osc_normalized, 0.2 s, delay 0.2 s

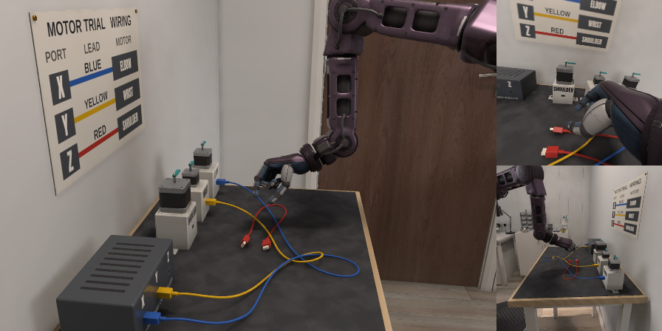R 321 -516 102, 62 7 -79, 38 -90 22, 12, tips 12 22 104, 13 57 106, 6 36 62, -8 33 55, -18 33 50. Base. Camera 918 170 497, -59 -73 -34, -78 63 1

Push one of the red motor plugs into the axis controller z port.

[0.006, -0.001, -0.003, 0.000, 0.000, 0.000, 0.70, 0.000, 0.000, 0.000, 0.000, 0.000, 0.000, 0.000, 0.000, 0.000, 0.000, 0.000, 0.000, 0.000, 0.000, 0.000, 0.114, 0.096, -0.059]
